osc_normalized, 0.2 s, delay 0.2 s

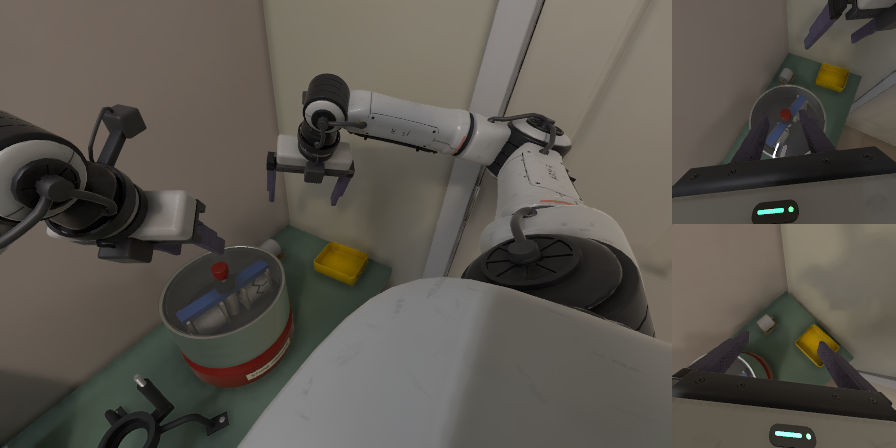R 452 -490 277, 43 -26 -87, -75 -64 -18, 128. L 468 -236 315, 32 -51 -80, -84 -54 0, 56. Base. Camera 115 -74 598, 42 -68 -60, -86 -52 0

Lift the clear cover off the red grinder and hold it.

[0.000, 0.000, 0.000, 0.000, 0.000, 0.000, -1.00, 0.028, -0.044, -0.181, 0.000, 0.000, 0.000, 0.12, 0.000, 0.000, 0.000]
